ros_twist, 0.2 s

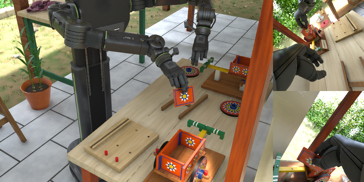R 700 -8 265, 45 8 -89, 88 -18 43, 3, tips 13 31 105, 20 47 105, 5 48 105, -9 34 52, -18 34 48. L 542 200 254, -1 0 -100, -64 76 0, 17, tips 13 -24 105, 20 -54 105, 5 -54 105, -8 -34 55, -17 -33 50. Base. Camera 1401 -678 872, -70 47 -54, 56 83 0

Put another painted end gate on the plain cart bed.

right_twist: {linear: {x: 0.000, y: 0.000, z: 0.000}, angular: {x: 0.00, y: 0.00, z: 0.00}}
right_gripper: {position: 0.000}
right_thumb: {thumb_x: 0.000, thumb_y: 0.000, thumb_z: 0.000}
right_index: {index_x: 0.000, index_y: 0.000, index_z: 0.000}
right_middle: {middle_x: 0.000, middle_y: 0.000, middle_z: 0.000}
right_ring: {ring_x: 0.000, ring_y: 0.000, ring_z: 0.000}
right_little: {little_x: 0.000, little_y: 0.000, little_z: 0.000}
left_twist: {linear: {x: 0.000, y: 0.000, z: 0.000}, angular: {x: 0.00, y: 0.00, z: 0.00}}
left_gripper: {position: 0.018}
left_thumb: {thumb_x: 0.000, thumb_y: 0.000, thumb_z: 0.000}
left_index: {index_x: 0.000, index_y: 0.000, index_z: 0.000}
left_middle: {middle_x: 0.000, middle_y: 0.000, middle_z: 0.000}
left_ring: {ring_x: 0.000, ring_y: 0.000, ring_z: 0.000}
left_little: {little_x: 0.000, little_y: 0.000, little_z: 0.000}
cmd_vel: {linear: {x: 0.068, y: 0.093}, angular: {z: 0.49}}
